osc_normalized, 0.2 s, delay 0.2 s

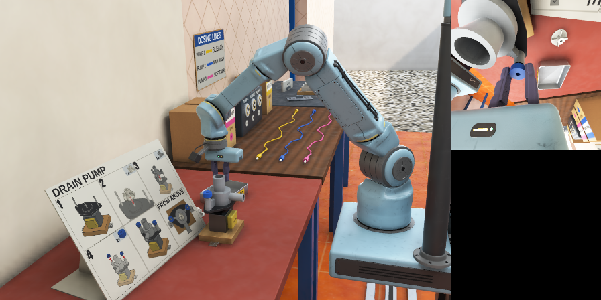R 526 91 154, 0 0 -100, 100 -9 0, 24. Base. Camera 51 1283 643, 33 -89 -30, -94 -33 -5

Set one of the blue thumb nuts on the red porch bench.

[-0.022, 0.028, 0.007, -0.003, 0.007, 0.710, 1.00, 0.000, 0.000, 0.000]
